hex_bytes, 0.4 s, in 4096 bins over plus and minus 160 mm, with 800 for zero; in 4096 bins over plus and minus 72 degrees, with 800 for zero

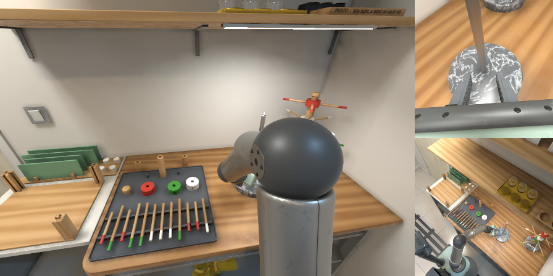R 183 523 556, 50 65 57, 75 1 -66, 40. Base. Head -9 30. Camera 600, 0 51 86, 100 0 0

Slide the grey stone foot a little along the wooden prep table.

8107FF81F7FB8017F7A32800800800800800
